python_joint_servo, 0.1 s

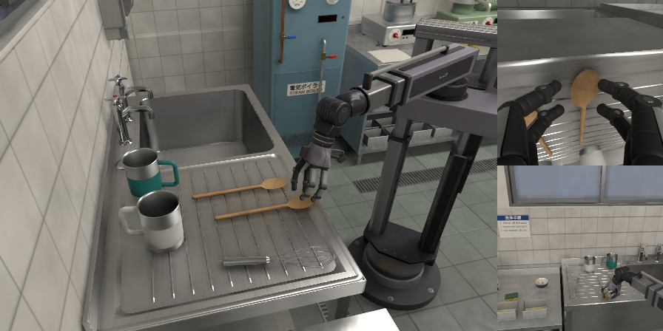R joints 22 30 88 3 -67 -68, 701 -245 37, 39 -10 -92, 66 72 20, 45, tips 18 -31 147, 18 30 146, -18 30 146, -18 -30 146. Torso joints 828. Camera 1510 76 736, -69 -44 -57, -53 85 -1
arm.servo_j([0.377, 0.030, 0.088, 0.055, -1.162, -1.182])
arm.gripper.move(0.045)
arm.move_thumb(0.018, -0.031, 0.147)
arm.move_index(0.018, 0.030, 0.146)
arm.move_middle(-0.018, 0.030, 0.146)
arm.move_ring(-0.018, -0.030, 0.146)
torso.move(0.828)

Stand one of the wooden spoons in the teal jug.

arm.servo_j([0.374, 0.052, 0.110, 0.047, -1.311, -1.171])
arm.gripper.move(0.046)
arm.move_index(0.018, 0.031, 0.146)
arm.move_middle(-0.018, 0.031, 0.146)
arm.move_ring(-0.018, -0.031, 0.146)
